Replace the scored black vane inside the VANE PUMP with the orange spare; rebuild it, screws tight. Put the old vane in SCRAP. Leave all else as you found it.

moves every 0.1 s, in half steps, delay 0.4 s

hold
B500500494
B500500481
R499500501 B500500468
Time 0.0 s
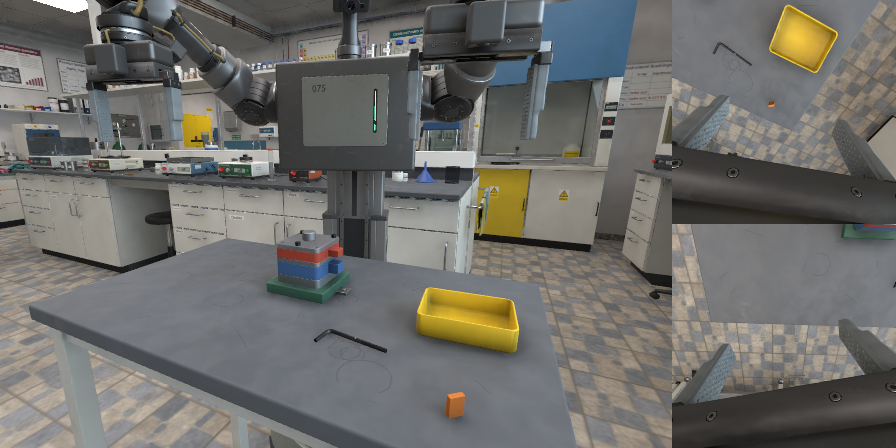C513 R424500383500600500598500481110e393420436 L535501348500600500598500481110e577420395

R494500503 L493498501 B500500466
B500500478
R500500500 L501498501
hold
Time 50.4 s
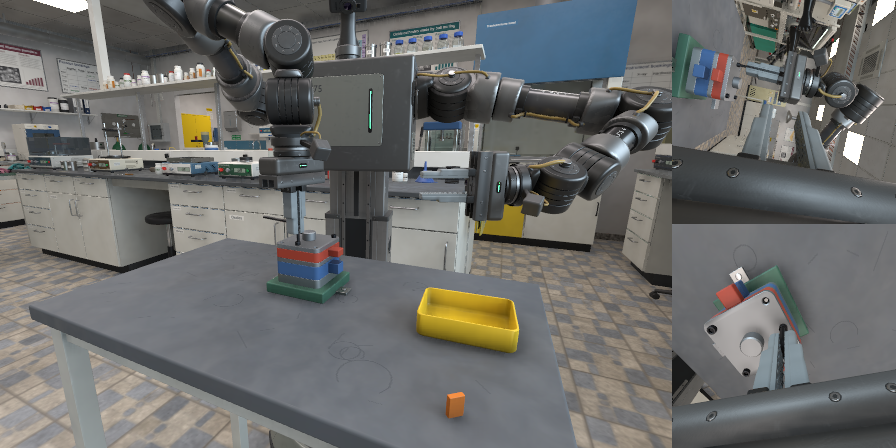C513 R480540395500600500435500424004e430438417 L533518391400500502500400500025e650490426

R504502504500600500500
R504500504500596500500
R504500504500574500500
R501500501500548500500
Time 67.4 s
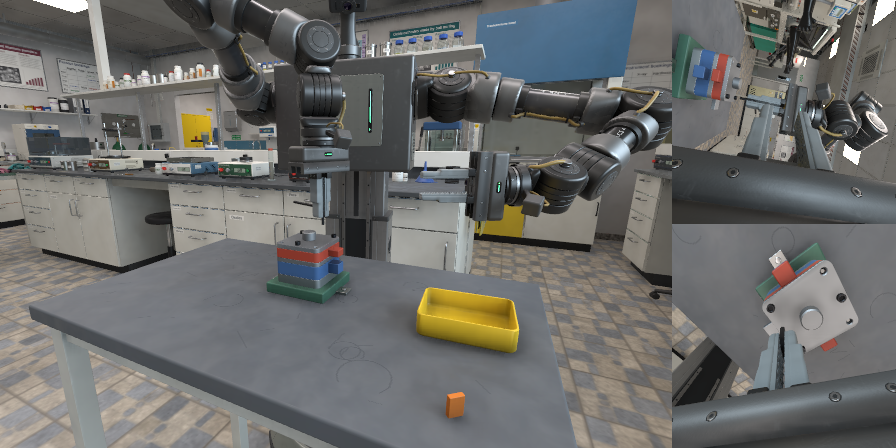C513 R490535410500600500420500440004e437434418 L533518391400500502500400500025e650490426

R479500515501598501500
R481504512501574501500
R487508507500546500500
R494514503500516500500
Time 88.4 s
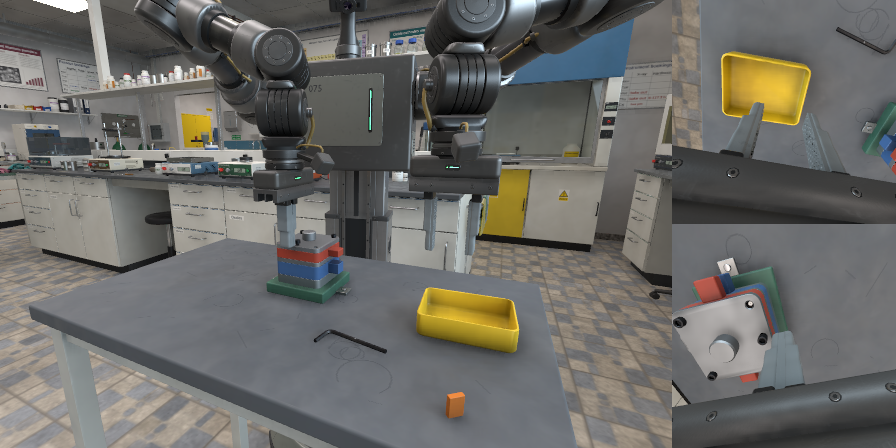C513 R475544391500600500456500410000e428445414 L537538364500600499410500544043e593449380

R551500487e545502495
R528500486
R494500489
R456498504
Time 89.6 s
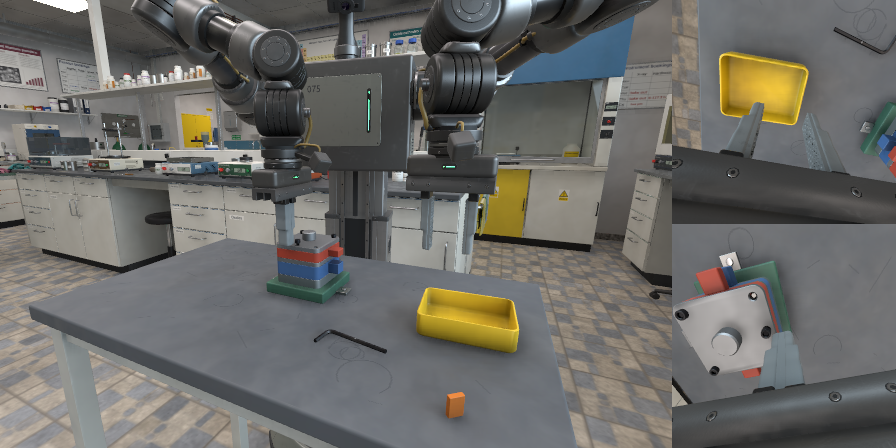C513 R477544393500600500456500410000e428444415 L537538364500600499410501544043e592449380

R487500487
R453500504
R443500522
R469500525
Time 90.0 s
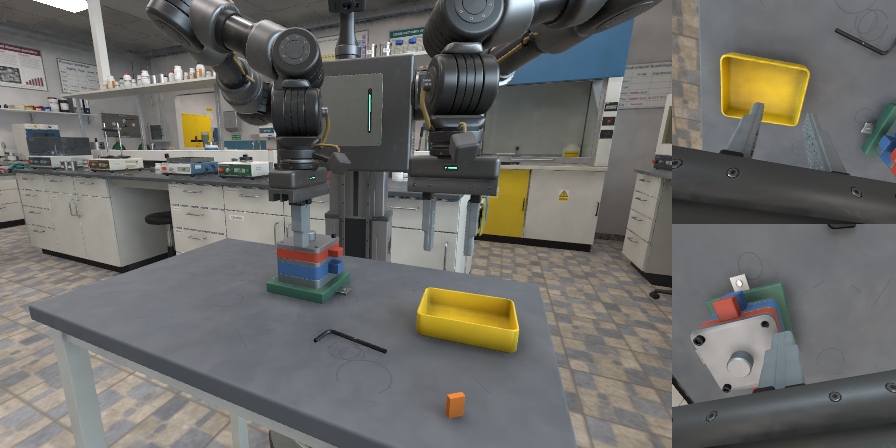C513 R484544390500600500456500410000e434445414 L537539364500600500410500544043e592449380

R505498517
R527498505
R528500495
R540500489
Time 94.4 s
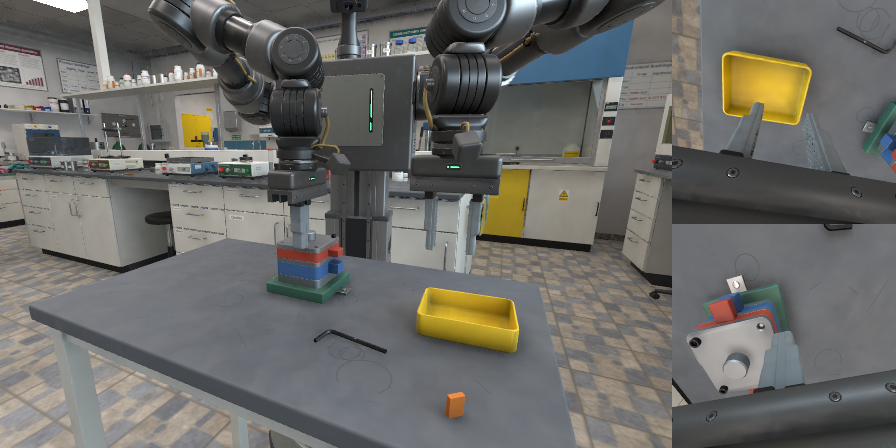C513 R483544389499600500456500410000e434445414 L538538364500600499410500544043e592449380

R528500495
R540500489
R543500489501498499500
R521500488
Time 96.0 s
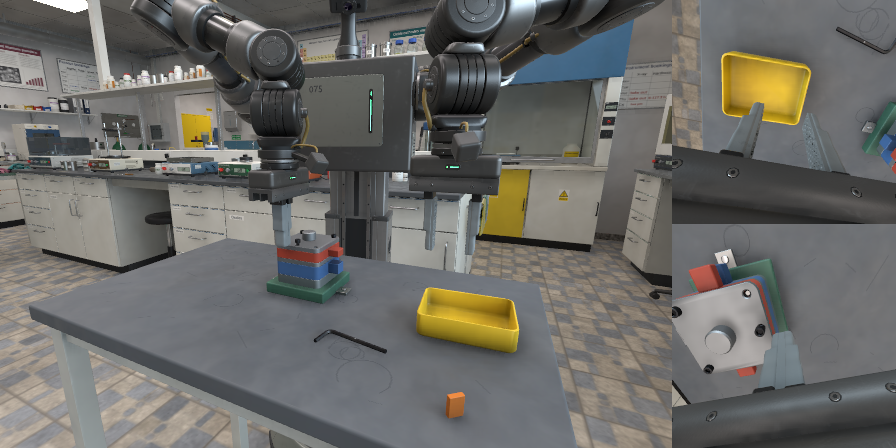C513 R475544392500600500456500410000e426444415 L538538364500600499410500544043e592449380

R538476527
R560488542
R578496552
R587500558
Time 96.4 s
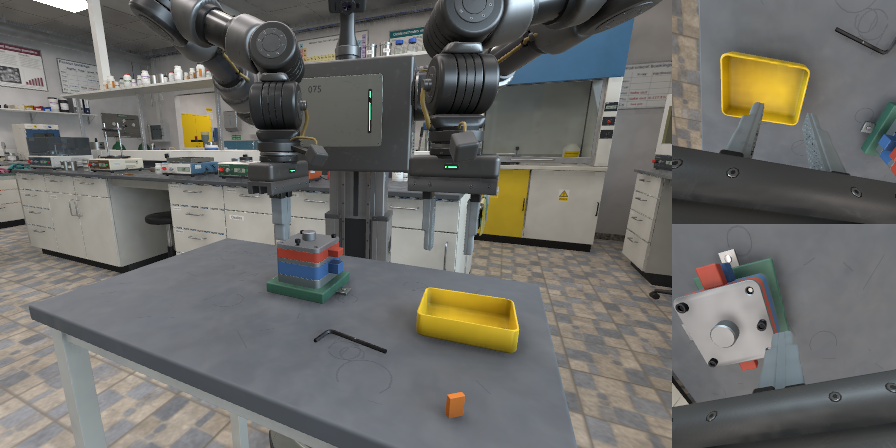C513 R475541392500600500456500410000e426442416 L537538364500600499410500544043e592449380

R583500556e569498497
R567508546e559502498
R546518533
R524528519
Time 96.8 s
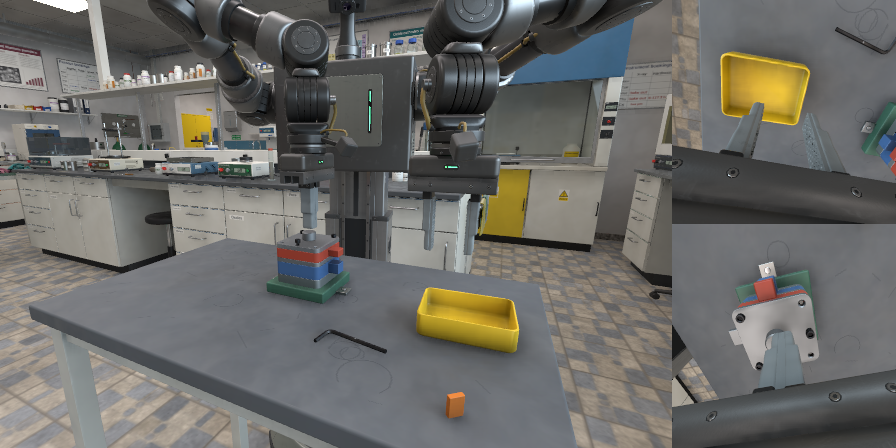C513 R486538400500600500457500410000e434440415 L537538364500600499410500544043e592449380

R507530504
R499522499
R497508497
R493500496
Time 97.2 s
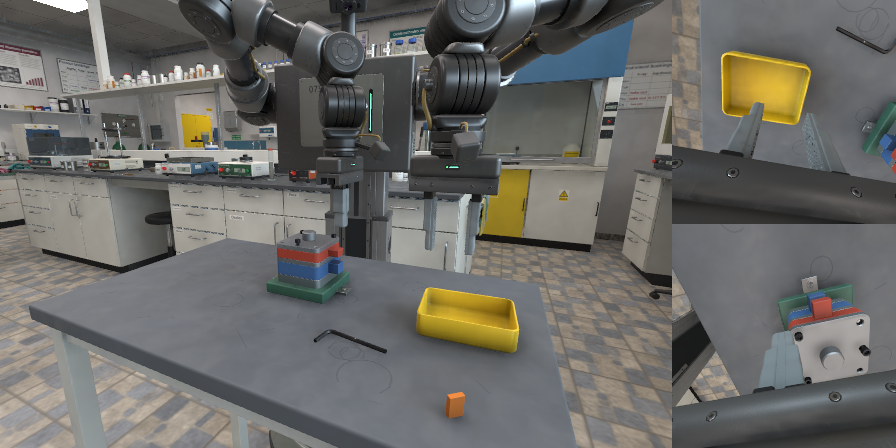C513 R501541410500600500457500410000e446441415 L538538364500600499410500544043e592449380

R486500494
R479500498
R477500503
R480500503
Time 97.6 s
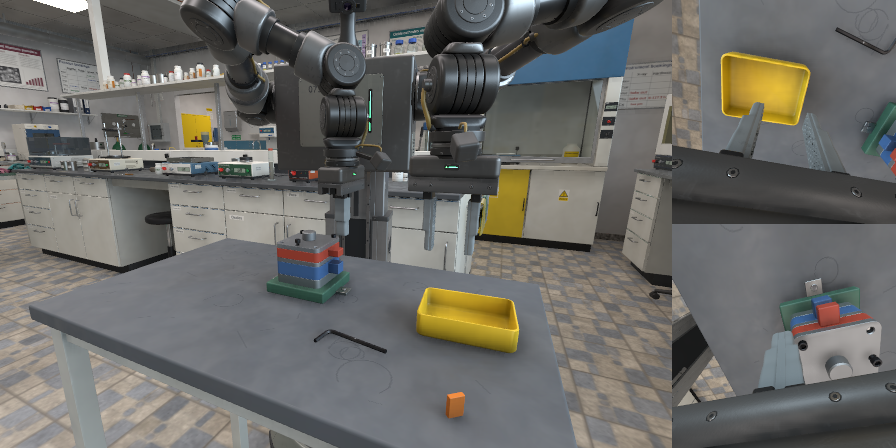C513 R501545410500600500456500410000e448444414 L537538364500600499410500544043e592449380

hold
hold
hold
R476502501
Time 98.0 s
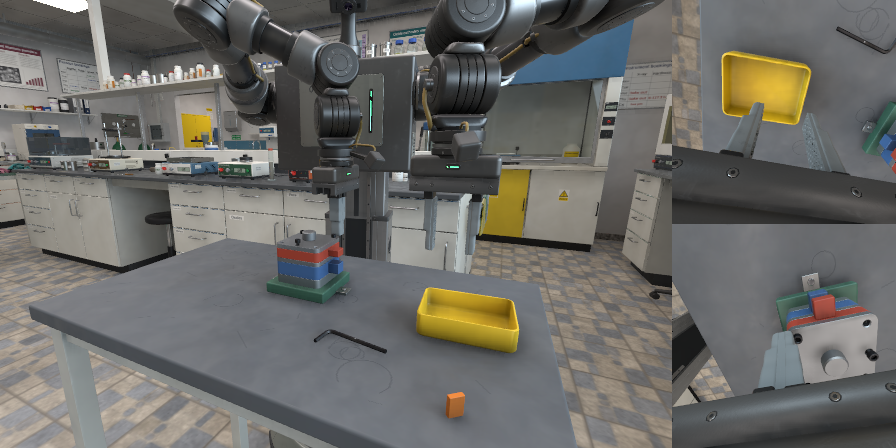C513 R498544410501600500457501410000e444444414 L538538364500600499410500544043e593449380

R465502507
R476502512
R504502513
R541500499
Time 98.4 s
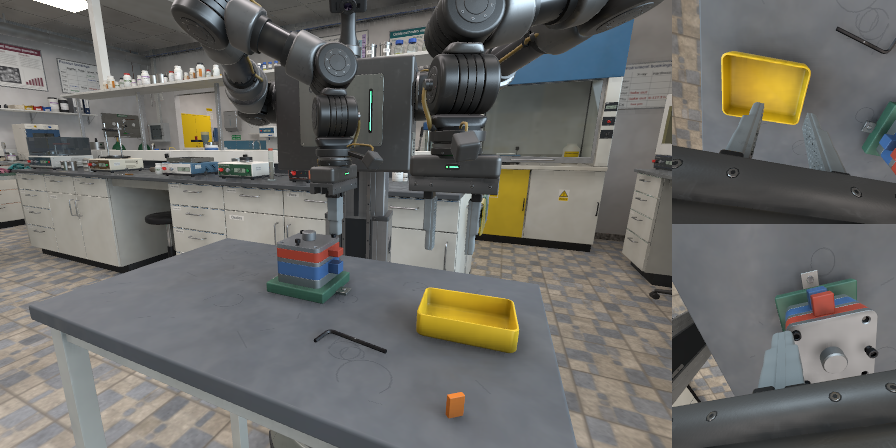C513 R497544410501600500457501410000e444444414 L538538364500600499410500544043e593449380

R557498478
R534498475
R496500484
R472500497
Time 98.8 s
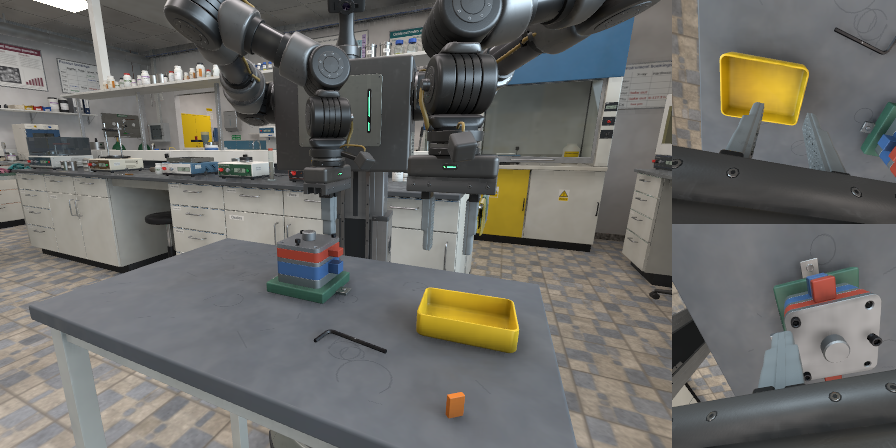C513 R495545412500600500456500410000e442444414 L537538364500600499410501544043e592449380

R469500505
R456500512
R452500511
R472500514
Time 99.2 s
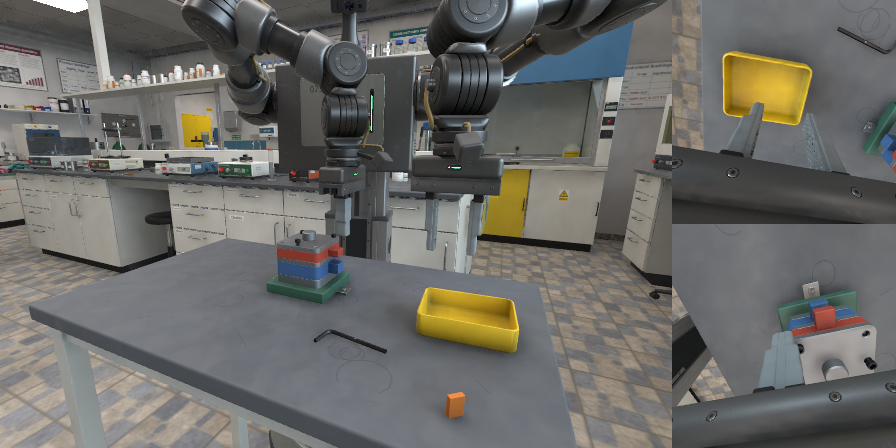C513 R501544408500600500457500410000e447445414 L538539364500600499410500544043e593449380

R507500513e516492502
R544500499e545498501
R558500480e554502501
R533500476
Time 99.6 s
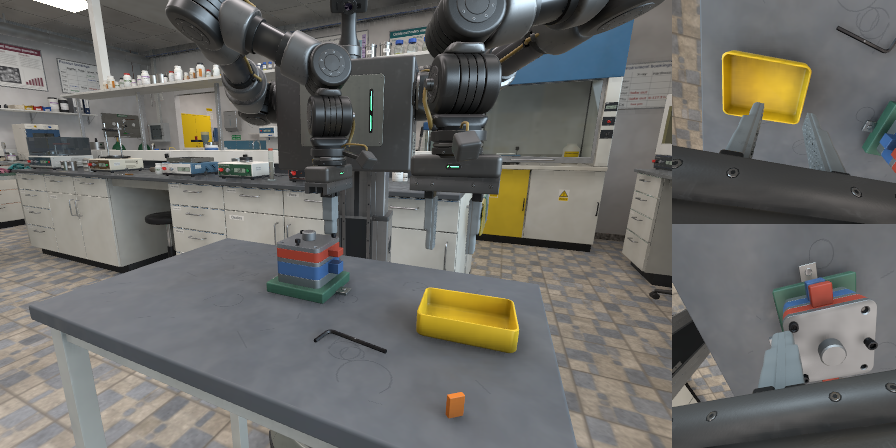C513 R494544411500600500457500410000e441444414 L538538365500600499410500544043e593449380

R493500484
R470500495
R469500505
R456500512
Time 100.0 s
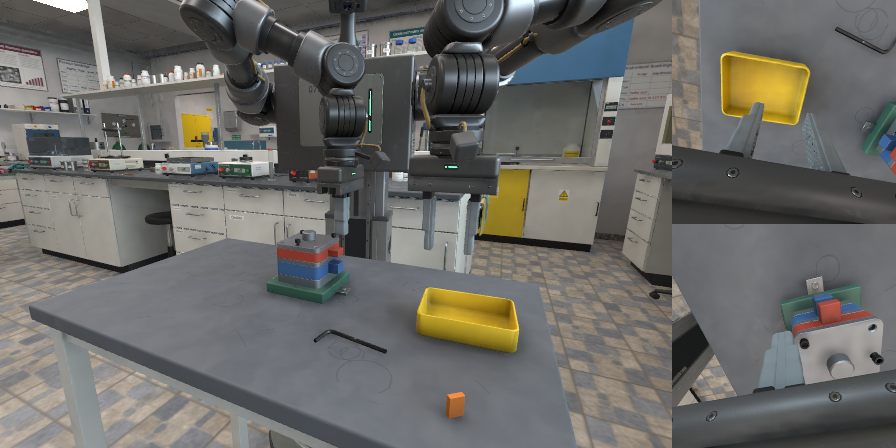C513 R502544410500600500456500410000e447444414 L538538364500600499410500544043e592449380

R450500512
R472500514
R504500513
R544500499
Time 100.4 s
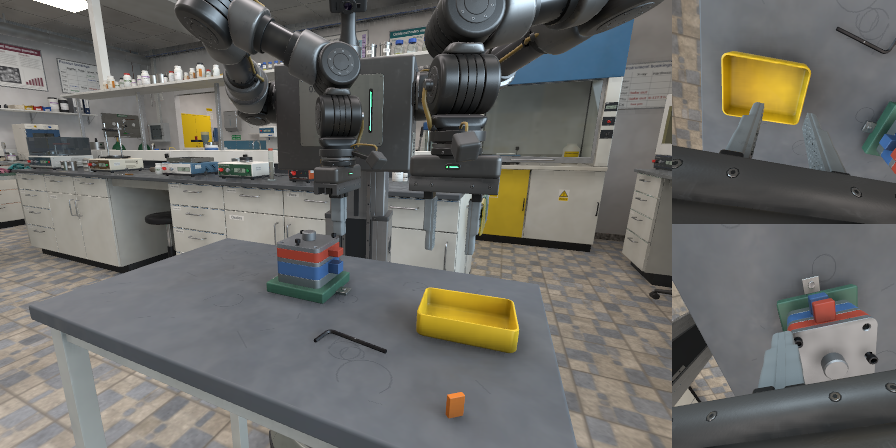C513 R498544410501600500457501410000e445444414 L538538365500600499410500544043e593449380

R558500480
R533500476
R495500483
R473500495
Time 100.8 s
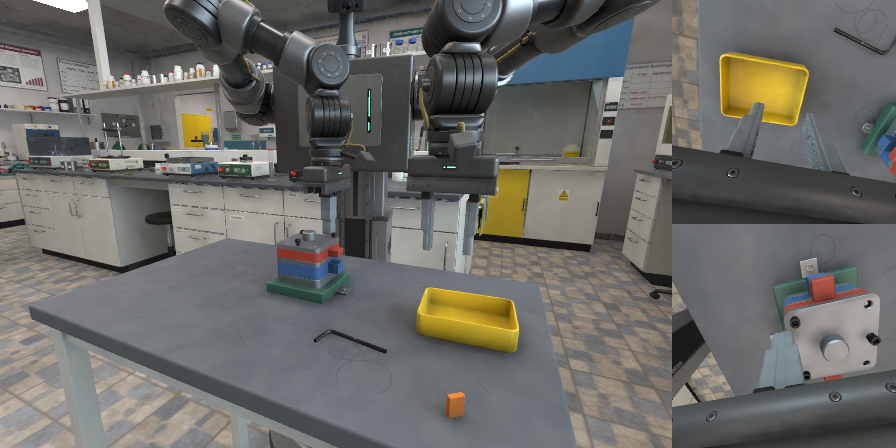C513 R495544412500600500456500410000e442443414 L537538364500600499410500544043e592449380

R470500507
R456500512
R449500513
R470500515
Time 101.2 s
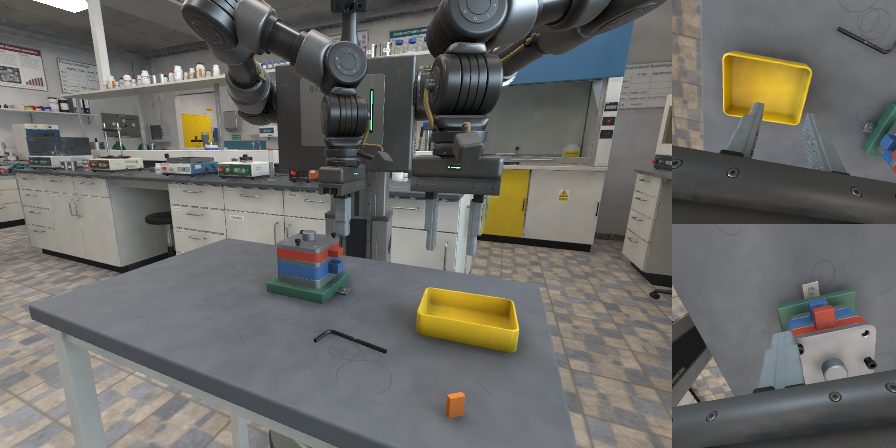C513 R501544408500600500457500410000e447444414 L538539364500600499410500544043e593449380

R504500513
R542500498
R558500480
R533500476
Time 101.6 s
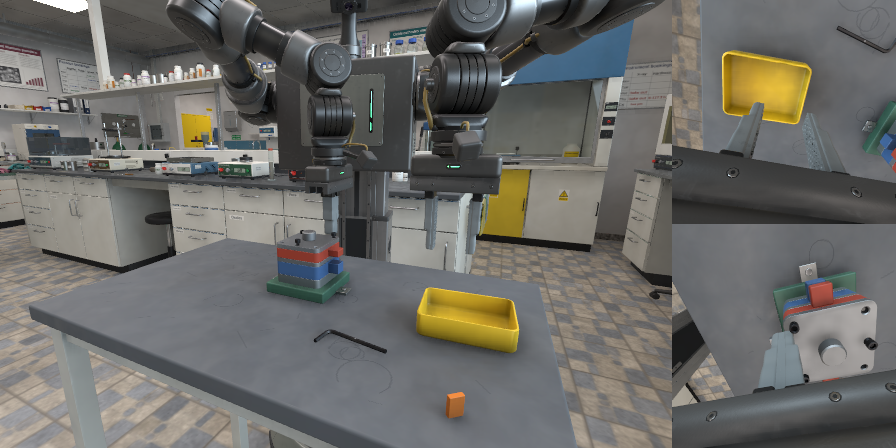C513 R494544411500600500457500410000e441444414 L538538365500600499410500544043e593449380

R496500484
R473500495
R469500505e477488503
R456500512e466488502
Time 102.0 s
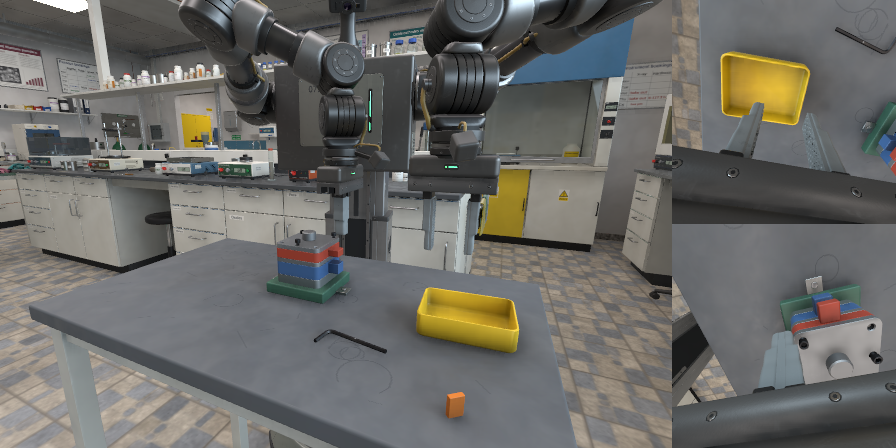C513 R502544410500600500456500410000e447445414 L538538364500600499410500544043e592449380

R450500512
R472500514
R506500511
R544500499
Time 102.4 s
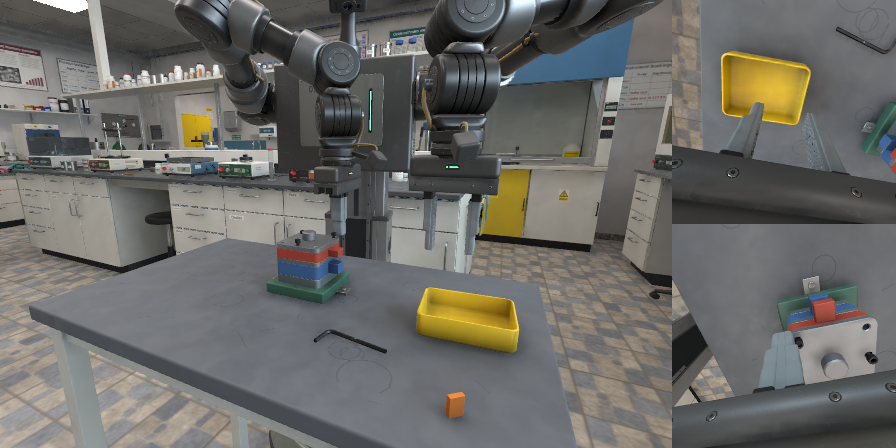C513 R498544410501600500457501410000e445444414 L538538365500600499410500544043e593449380

R558500480
R533500476
R493500484
R472500497
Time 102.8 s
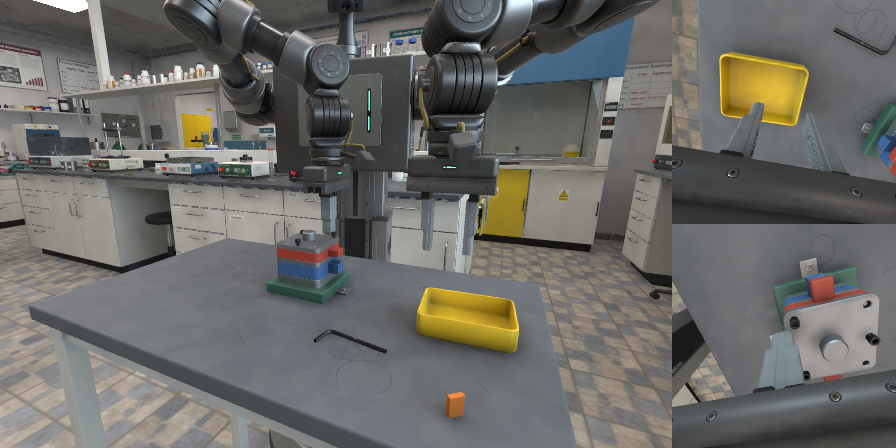C513 R495544412500600500456500410000e442443414 L537538364500600499410501544043e592449380

R470500507
R456500512
R450500512
R474500514
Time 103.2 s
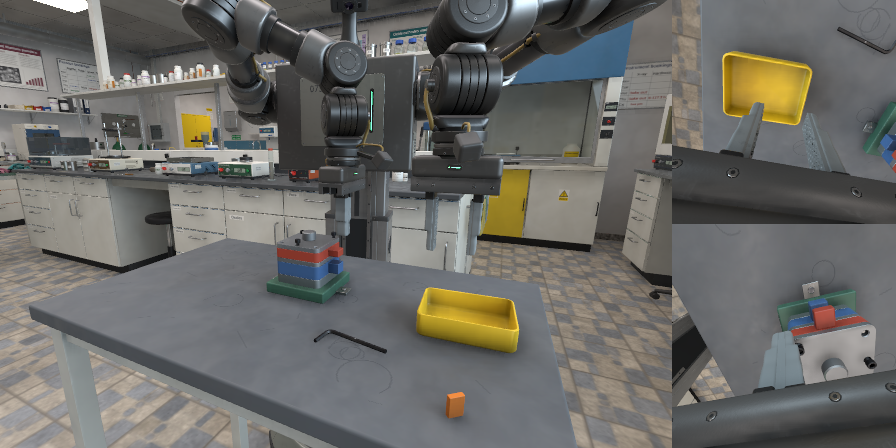C513 R501544408499600500457500410000e447444414 L538539364500600499410500544043e592449380

R510500513
R545500498
R557500481
R531500478
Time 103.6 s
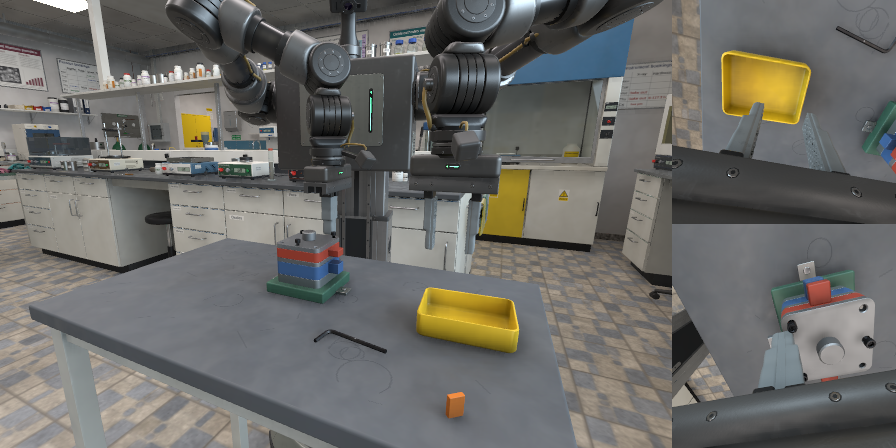C513 R493544411500600500456500410000e441444414 L538538365500600499410500544043e593449380

R493500484
R473500495
R472500505
R459500509e466490502
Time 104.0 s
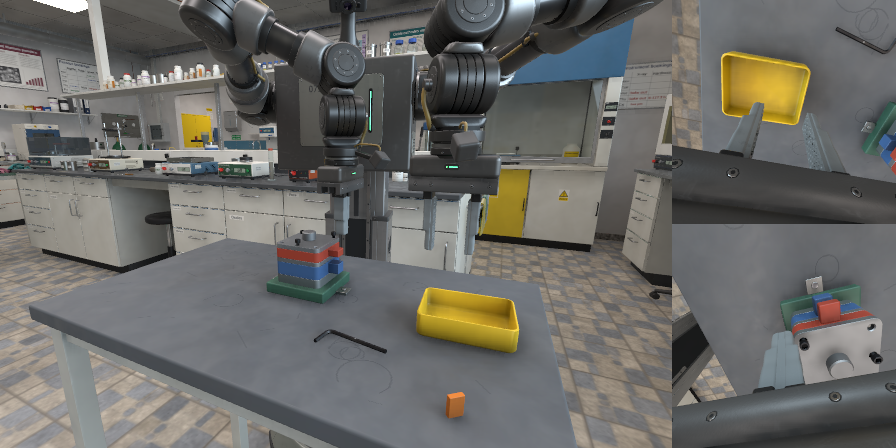C513 R500544410500600500456500410000e447444414 L537538364500600499410500544043e592449380

R456500509e465488504
R479500512
R508500517
R517498514
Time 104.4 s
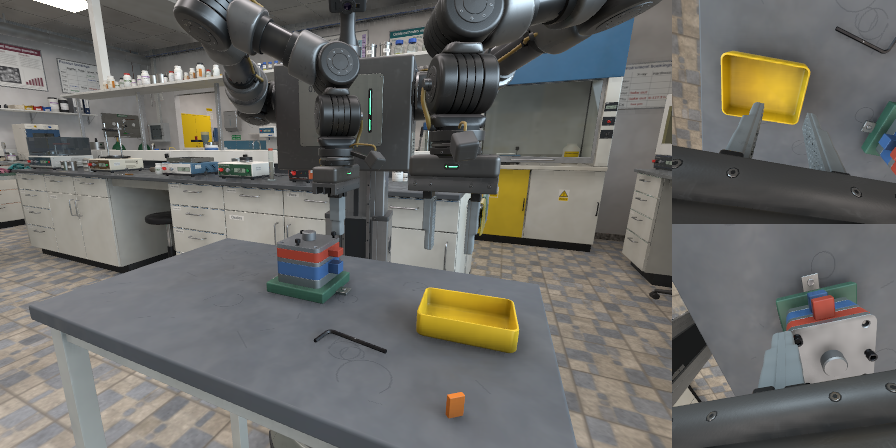C513 R499544410500600501457501410000e445445413 L537538365500600499410500544043e592449380

R510498507
hold
hold
R494486500
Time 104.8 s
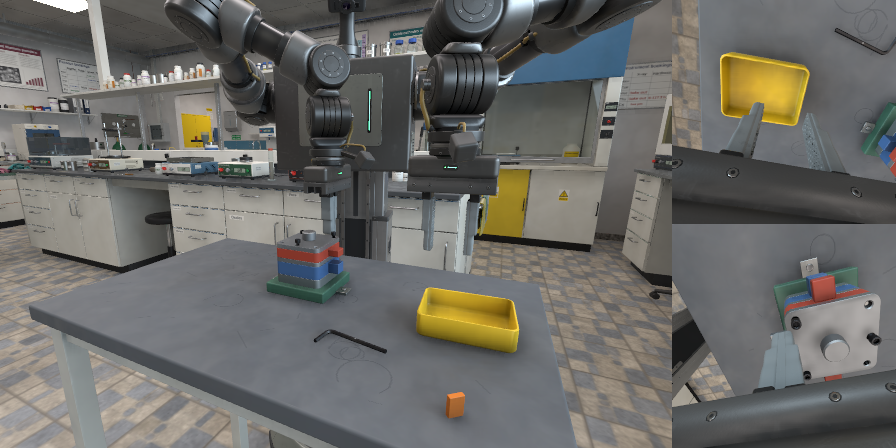C513 R495544413500600500456500410000e442443414 L537538364500600499410500544043e592449380

R493472504
R479468512
R462478518
R452498519
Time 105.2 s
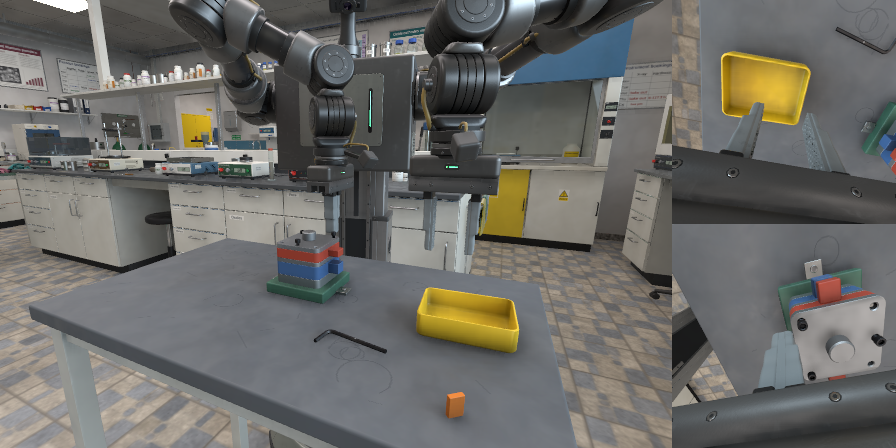C513 R496544413500600500456500410000e443443414 L538538364500600499410500544043e592449380

R454516519
R472528514
R490530504
R500520500
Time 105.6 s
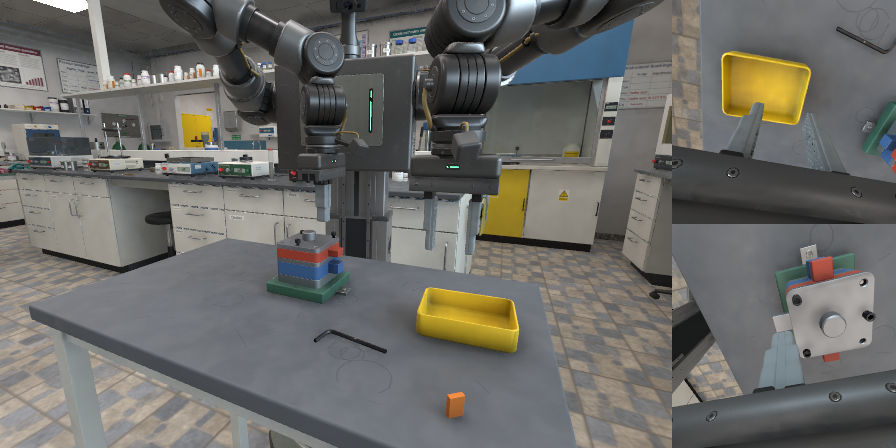C513 R490539415500600500456500410000e438439416 L538538364500600499410500544043e592449380

R500508497
R493502496
R485500493
R479500498
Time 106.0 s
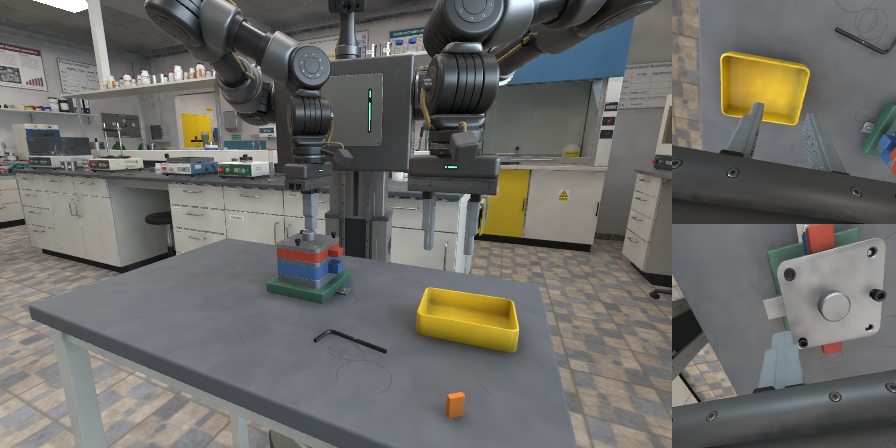C513 R485544417500600500456500410000e433442415 L537538364500600499410500544043e592449380

R477500503
R480500503
R487500498
hold
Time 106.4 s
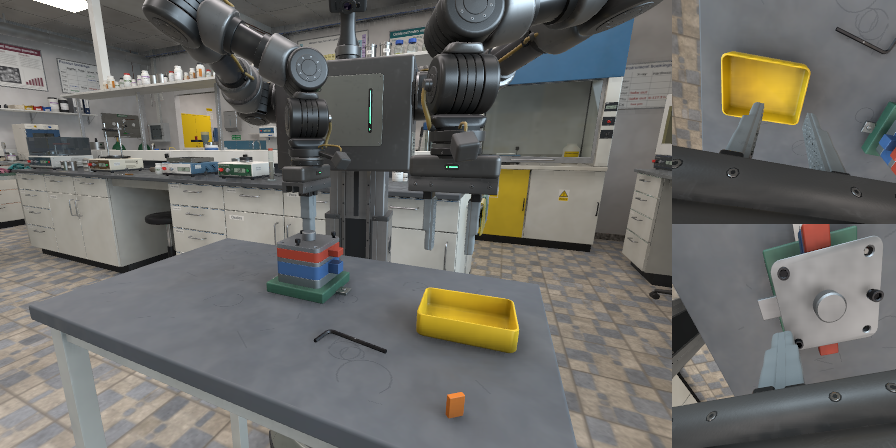C513 R484544417501600500457501410000e431443415 L537538364500600499410500544043e592449380

hold
hold
R477500500
R466500505
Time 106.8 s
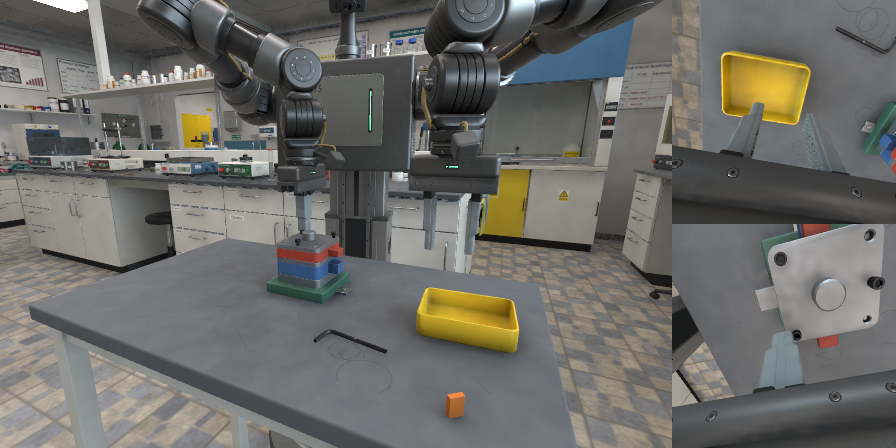C513 R482544418501600501457501410000e429443415 L538538365500600499410500544043e593449380

R477500511499502501500e491488506
R510500513e521492499
R542500498
R557500478
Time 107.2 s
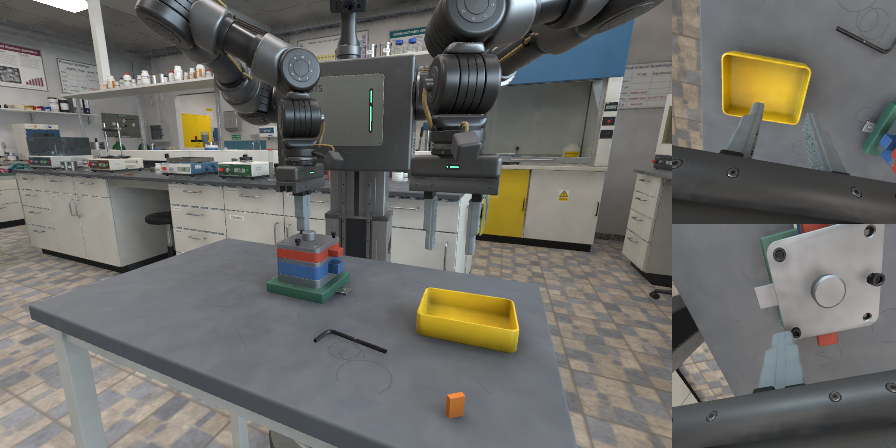C513 R481544418501600501457501410000e428443415 L538538365500600499410500544043e592449380

R531500475
R496500484
R473500498
R470500507
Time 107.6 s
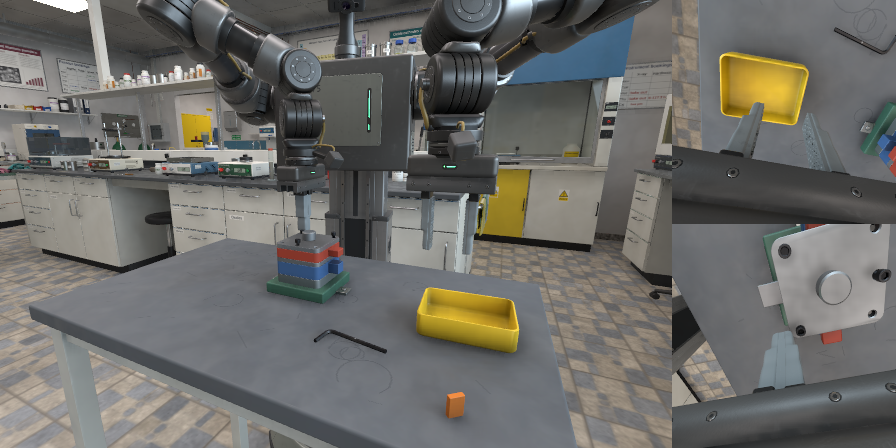C513 R481544419501600500456500410000e430442415 L537538364500600499410501544043e592449380

R456500512
R450500512
R472500514
R507500513
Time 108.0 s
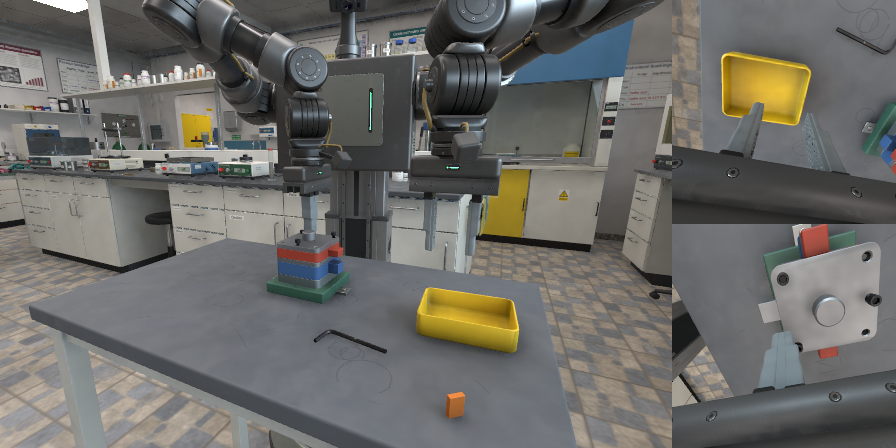C513 R484544416501600500456501410000e431443415 L538539364500600499410500544043e593449380

R544500499
R558498480
R533500476
R495500483
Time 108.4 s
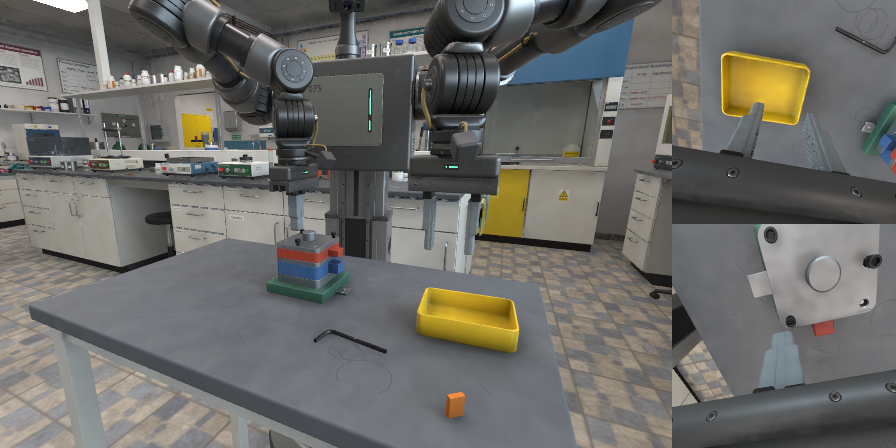C513 R478544419501600500456500410000e425443416 L537538364500600499410500544043e593449380

R472500497e480492505
R470500507
R456500512
R452500511
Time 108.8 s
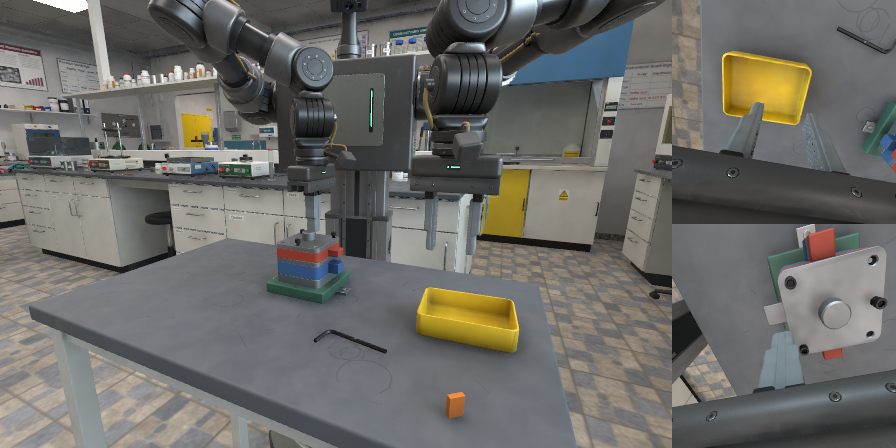C513 R486544416500600500456500410000e433443414 L538539364500600499410500544043e592449380

R472500514
R506502511
R544500499
R558498480
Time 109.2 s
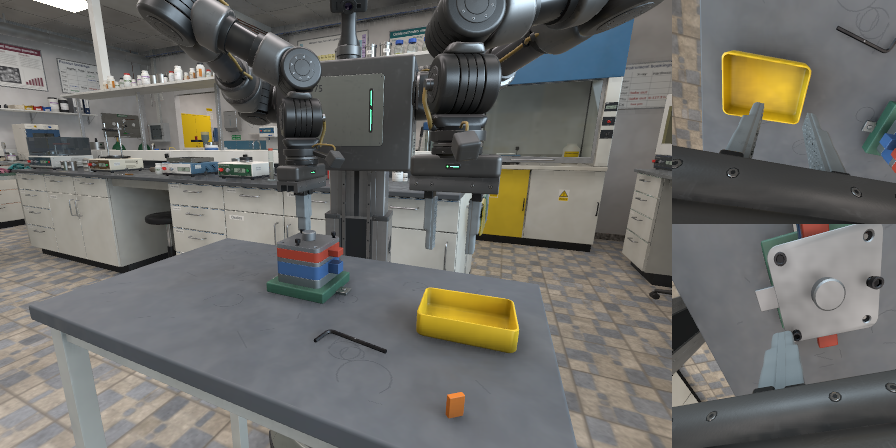C513 R481544418501600500456501410000e428442415 L538538365500600499410500544043e593449380

R533498476
R493500484
R472502497
R470500507
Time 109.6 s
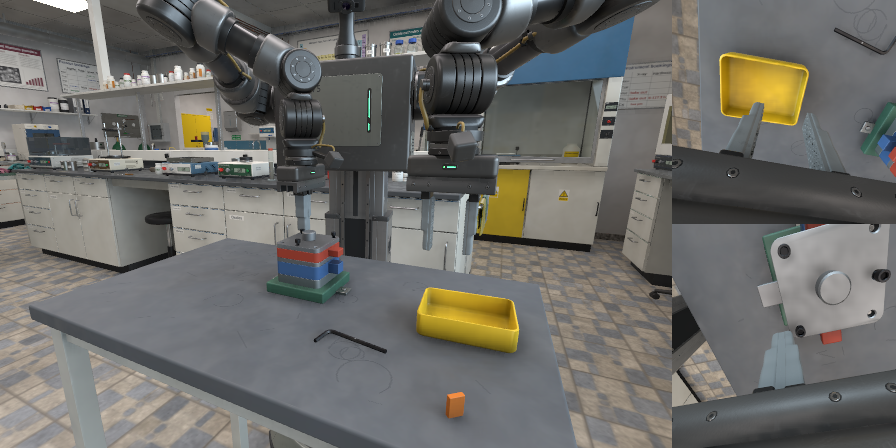C513 R483544419500600500456500410000e429442415 L537538364500600499410500544043e592449380

R456500512
R450502512
R472502514
R507502513e518492499
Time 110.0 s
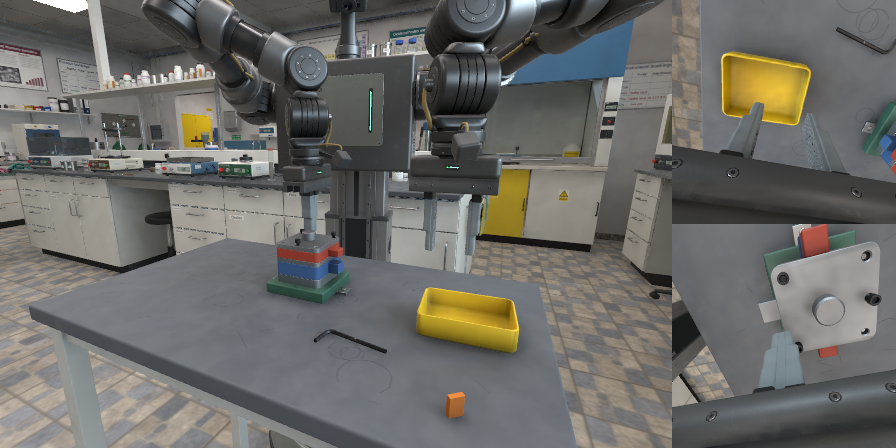C513 R484544416501600500456501410000e431443415 L538538364500600499410500544043e593449380

R544500499
R558498480
R533498476
R495500483
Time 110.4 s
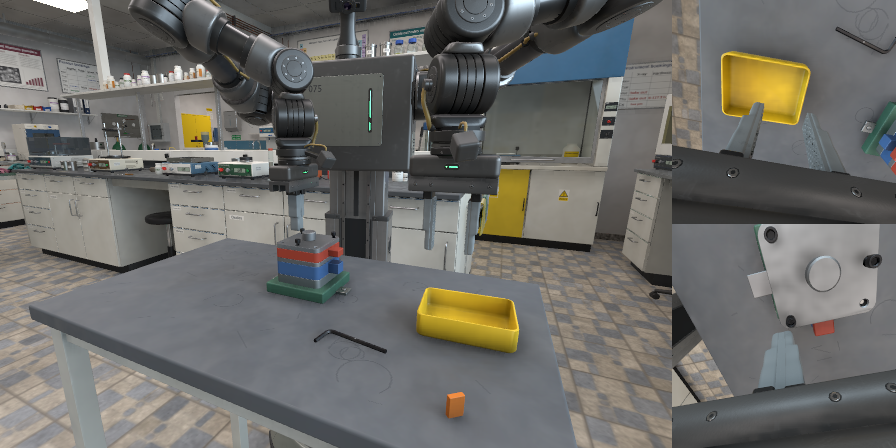C513 R478544419501600500456500410000e425443416 L537538364500600499410500544043e593449380

R470500495
R469500505
R456500512
R452500511
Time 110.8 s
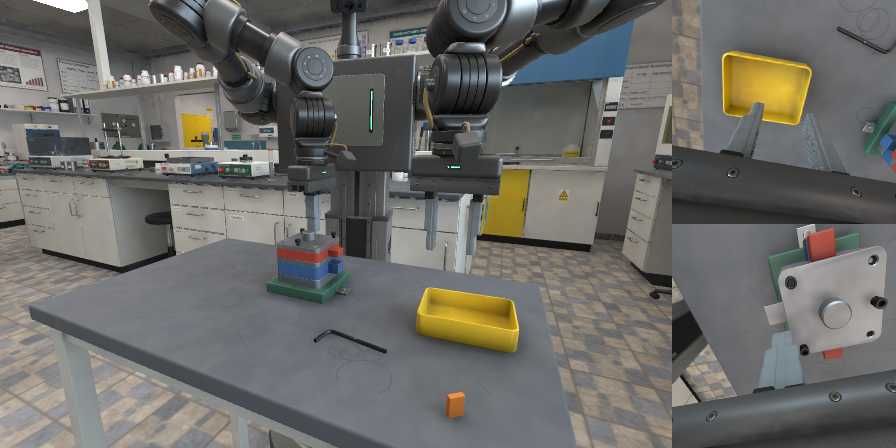C513 R486544416500600500456500410000e433443415 L538539364500600499410500544043e592449380

R472500514
R505502514
R544500499
R558498480
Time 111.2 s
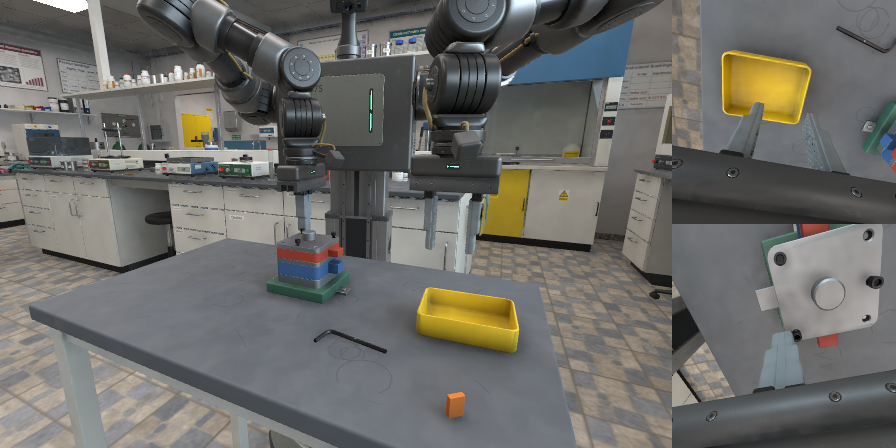C513 R481544418501600501456501410000e428443415 L538538365500600499410500544043e593449380

R533498476
R495500483e497494503
R473502495
R470500507
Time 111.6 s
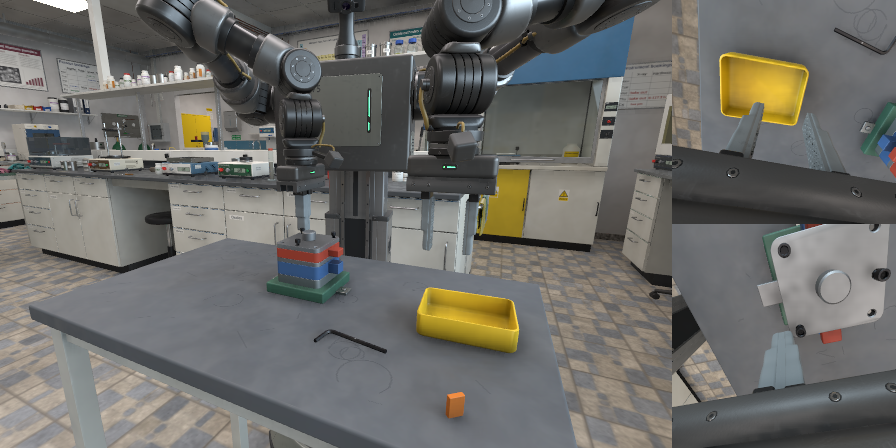C513 R481544419501600500456500410000e429443415 L537538364500600499410501544043e592449380

R456500512
R452500513
R476500512
R510500513
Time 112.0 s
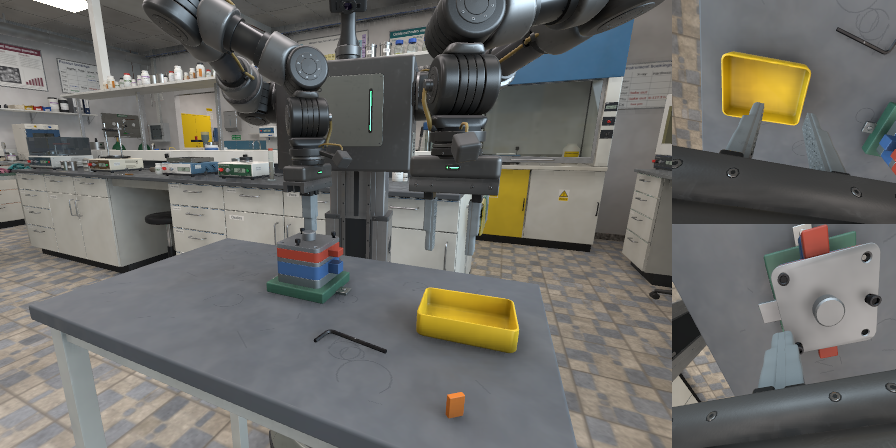C513 R485544416501600500457501410000e432442415 L538538364500600499410500544043e593449380

R545500498
R557498481
R530498476
R493500484
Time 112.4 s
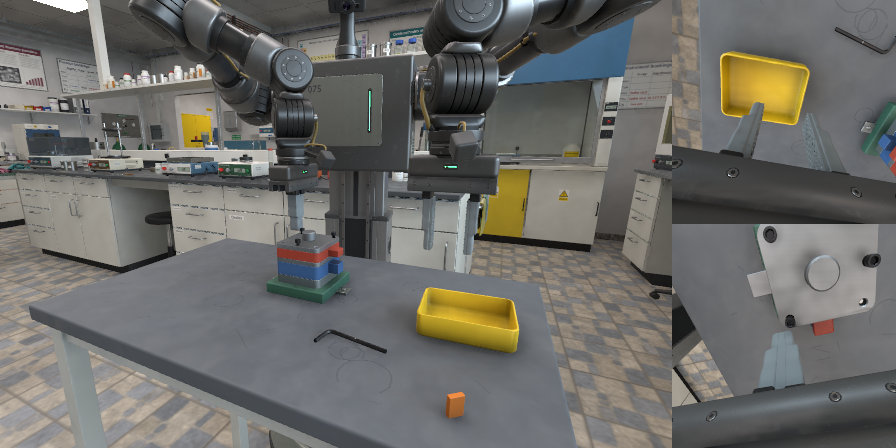C513 R478544419501600500456500410000e426442416 L537538364500600499410500544043e593449380

R473502495
R473500507
R460500508
R457500511
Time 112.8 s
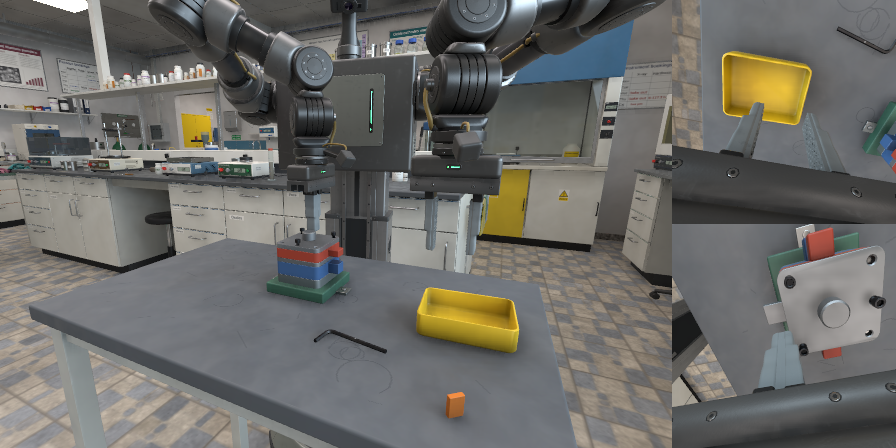C513 R486544416500600500456500410000e433442415 L538538364500600499410500544043e592449380

R477500514
R505502517
R517500514
hold
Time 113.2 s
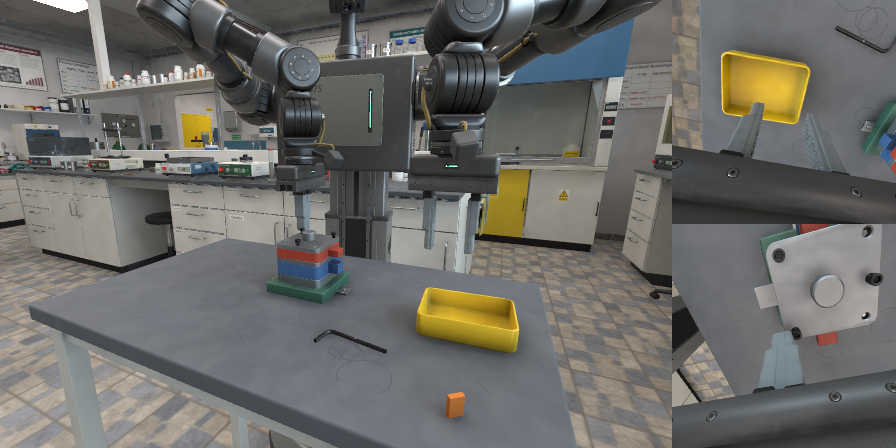C513 R481544418501600501456501410000e428443415 L538538365500600499410500544043e592449380

hold
hold
R499484496e501480507
R503466489500500500540
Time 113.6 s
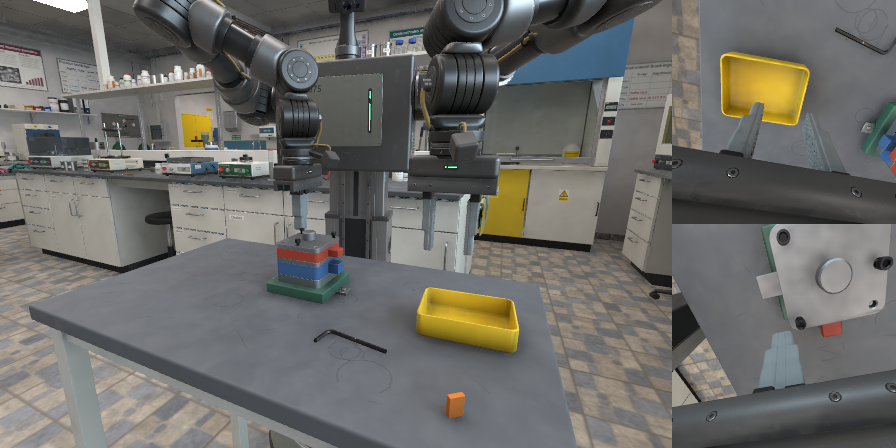C513 R480544421500600500456500410000e428442415 L537538364500600499410500544043e592449380

R507462476500500500540
R510472465500500500540
R509486461500500500540
R509496461500500500540
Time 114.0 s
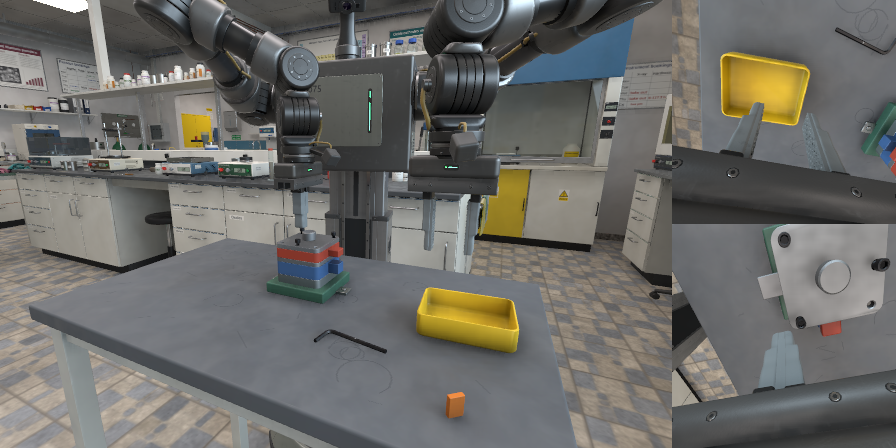C513 R480542420500600500456500410000e428441416 L537539364500600499410500544043e592449380

R509502461500500500540
R510506462500500500540
R510516465500500500536
R509528466
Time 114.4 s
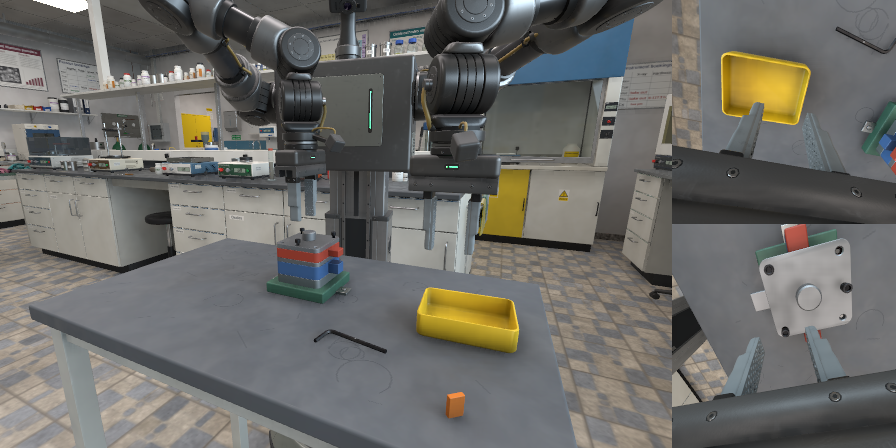C513 R482537414500600500456500410045e428437417 L538538364500600499410500544043e592449380

R506540475
R504548485
R502548493
R500542500
